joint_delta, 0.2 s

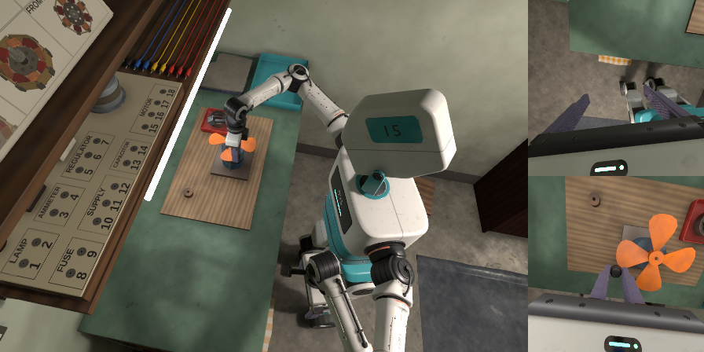R joints 110 57 -98 100 -78 96 -122, 458 -304 1050, 0 1 -100, -27 -96 -1, 27. L joints 114 67 -83 138 118 -101 75, 272 240 1080, 0 0 -100, 0 -100 0, 128. Torso joints 387. Base. Camera 484 462 2103, -10 -53 -84, -99 9 6

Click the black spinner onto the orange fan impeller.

R511539494452485522415473 L500499500500500500500500 B500500500
